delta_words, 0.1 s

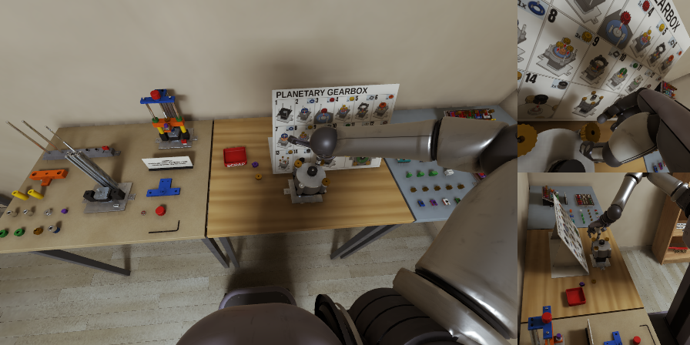R 204 535 403, -1 100 -1, 64 1 77, 18, tips 13 18 105, 13 60 105, 5 37 62, -8 34 55. Base. Camera 668, 0 83 55, 100 0 0

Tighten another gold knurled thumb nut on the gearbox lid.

R left 1 down 5 near 1 tipaway 1 ccw 31t500500500i500501500m500500500r500500500 B500500500
